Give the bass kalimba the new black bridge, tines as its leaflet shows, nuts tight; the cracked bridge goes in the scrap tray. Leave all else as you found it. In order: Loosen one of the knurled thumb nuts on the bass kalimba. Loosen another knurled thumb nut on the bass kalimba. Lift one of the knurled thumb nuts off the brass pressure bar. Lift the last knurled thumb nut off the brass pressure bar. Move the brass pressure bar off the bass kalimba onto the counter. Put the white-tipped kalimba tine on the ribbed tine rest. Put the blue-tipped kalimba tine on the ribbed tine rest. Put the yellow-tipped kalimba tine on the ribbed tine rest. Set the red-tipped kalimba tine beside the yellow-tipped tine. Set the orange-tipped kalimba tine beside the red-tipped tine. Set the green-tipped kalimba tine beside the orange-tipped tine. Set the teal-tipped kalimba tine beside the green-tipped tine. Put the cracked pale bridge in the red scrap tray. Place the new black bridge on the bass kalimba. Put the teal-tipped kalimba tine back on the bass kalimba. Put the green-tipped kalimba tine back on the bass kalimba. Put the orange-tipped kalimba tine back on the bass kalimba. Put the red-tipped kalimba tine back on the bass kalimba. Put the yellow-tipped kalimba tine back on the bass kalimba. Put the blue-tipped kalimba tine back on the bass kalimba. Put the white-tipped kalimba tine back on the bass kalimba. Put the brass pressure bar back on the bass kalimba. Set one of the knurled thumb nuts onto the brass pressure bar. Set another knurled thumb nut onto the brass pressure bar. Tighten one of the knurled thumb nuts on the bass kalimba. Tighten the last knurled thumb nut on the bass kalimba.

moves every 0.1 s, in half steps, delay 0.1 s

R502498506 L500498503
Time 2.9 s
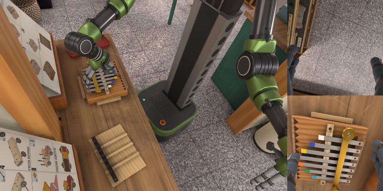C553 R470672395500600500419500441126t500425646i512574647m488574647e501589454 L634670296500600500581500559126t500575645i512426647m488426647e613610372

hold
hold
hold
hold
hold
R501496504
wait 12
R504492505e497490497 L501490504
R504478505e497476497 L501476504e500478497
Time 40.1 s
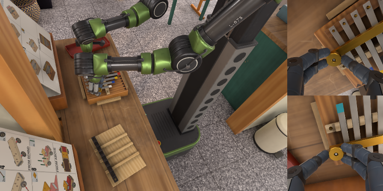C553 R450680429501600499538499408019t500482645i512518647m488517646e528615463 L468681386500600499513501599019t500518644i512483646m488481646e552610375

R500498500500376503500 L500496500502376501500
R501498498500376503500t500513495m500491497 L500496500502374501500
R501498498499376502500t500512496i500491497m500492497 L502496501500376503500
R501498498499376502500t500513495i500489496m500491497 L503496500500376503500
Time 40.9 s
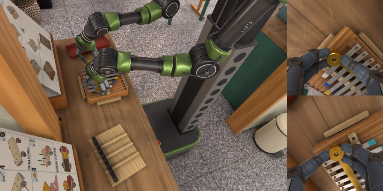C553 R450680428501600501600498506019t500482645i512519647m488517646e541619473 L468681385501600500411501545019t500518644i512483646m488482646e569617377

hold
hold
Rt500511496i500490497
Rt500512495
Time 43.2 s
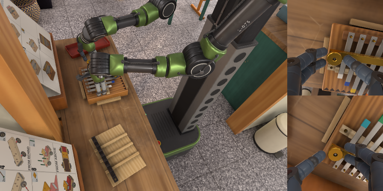C553 R450680429500600499574499432034t500473646i512525647m488525647e532617466 L468680386500600499470501595030t500524645i512477646m488476646e558613375

R504498501503624500500 L502496501501624498500
R504498501503620500500t500504500i500495500m500496500 L504498501501620498500t500497500i500504500m500504500
R503496502503604500500t500512500i500488500m500488500 L504498501501604498500t500489500i500511500m500511500
R503496502501580498500t500504499i500497499m500497499 L504498501501580498500t500497500i500503500m500502500
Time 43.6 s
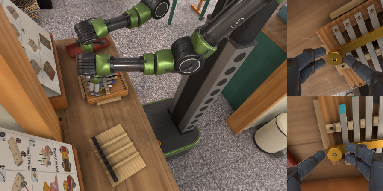C553 R450680428500600499524500403034t500474646i512525647m488525647e525614461 L468680385499600500528501596032t500525645i512476647m488476646e549609375

R502498501501534498500t500502500i500497500m500498500 L503496502501534498500t500499500i500502500m500502500
R503498500500488500500t500502499i500499499m500499499 L502496501500488500500t500498499i500502499m500501499
R503498500500440500500t500508498i500494499m500494499 L502496501500442500500t500492498i500507498m500506498
R503498500500408500500t500513496i500490497m500490497 L503498500500408500500t500488496i500510497m500510497
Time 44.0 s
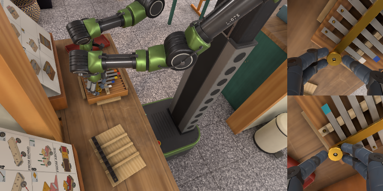C553 R450680429500600500495500400024t500478646i512519647m488519646e521612459 L468680386500600500554500584023t500521645i512480647m488480646e543606375

R501498498500388500500t500515495i500489497m500490497 L503498500500388500500t500487496i500510497m500511497
R501498498500380500500t500514495 L502498501500380500500
R501496498500376500500 L502498501500376500500
R501496498499376502500 L500498500502376501500
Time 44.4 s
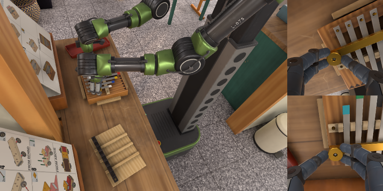C553 R450681429501600500553499415019t500481645i512517646m488516646e531616465 L468680386501600499497501600019t500518645i512483646m488482646e555612375

R501496498499376502500 L501498498502376501500
R500496497498376503500 L501498498500376503500
R501498496498376503500 L503498500500376503500
R501496496499378504500 L503498500500378503500
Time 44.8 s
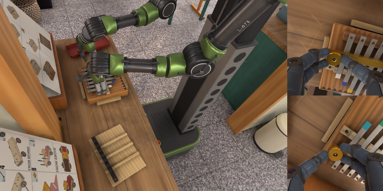C553 R450680429502600500591498458019t500481645i512517646m488516646e537618470 L468680386501600500442501581019t500519645i512483646m488482646e563615376

R500496497499394504500 L500498500500394503500
R500496497499418504500t500510496i500493497m500494498 L500498500499418504500t500491497i500507498m500507498
R500496497498464503500t500503499i500497499m500498499 L502498501499464504500t500497499i500502499m500502499
R501498498499512502500t500499500i500501500m500501500 L502498501499510502500t500501500i500499500m500499500
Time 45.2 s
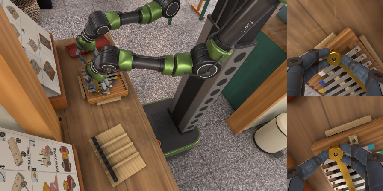C553 R450680428501600501598499521019t500481645i512518647m488517646e542619474 L468680385501600500405501531019t500519645i512482646m488482646e571617378

R502498501499558502500t500497500i500501500m500502500 L502498501500558500500t500502500i500498500m500498500
R502498501500592500500t500496500i500503500m500503500 L502500501500590500500t500503500i500497500m500497500
R502498501500612500500t500496500i500504500m500504500 L502498501502612501500t500504500i500496500m500496500
R500498503502622501500t500494500i500506500m500506500 L502498501502620501500t500506500i500495500m500495500
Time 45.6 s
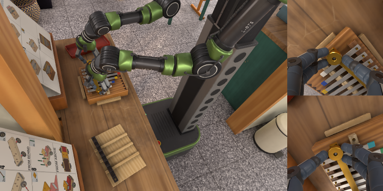C553 R450680428501600500600499500024t500478645i512520647m488519646e541619473 L468680385501600500414501550024t500521645i512480647m488480646e569617377

R499498502502624501500t500496500 L500496503502624501500t500504500
R500498503502624501500t500498500 L503498502502624501500
R502496501502624501500m500502500 L502498501502624501500
R503496502502624501500 L502498501503624500500i500499500m500499500
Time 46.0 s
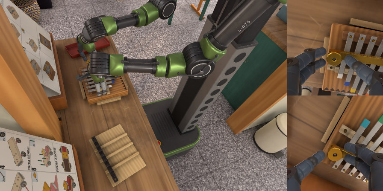C553 R450681428501600499579499439035t500473645i512525647m488524646e535617468 L468680386500600499462501593033t500526645i512475647m488475646e560614375

R503496502503624500500 L502496501501624498500
R503498502503620500500t500503500i500495500m500496500 L503496502501620498500t500497500i500504500m500504500
R503498502503604500500t500511500i500488500m500489500 L504496501501604498500t500489500i500512500m500512500
R503498502501580498500t500511500m500489500 L504496501501580498500
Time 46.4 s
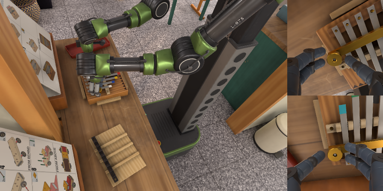C553 R450680428500600499524499403034t500474645i512525647m488525646e525614461 L468681385500600499528501596033t500526645i512475647m488475646e548609375

R502496501501536498500t500501500i500498499m500499500 L504496501501534498500t500497499i500503499m500502499
R503496500501488498500t500503498i500498498m500499499 L504498501500488500500t500494497i500504498m500504498
R503498500500442500500t500508496i500494497m500495497 L502498501500442500500t500489495i500507496m500508496
R503498500500408500500t500509496 L502498501500408500500t500489496i500508497m500510497
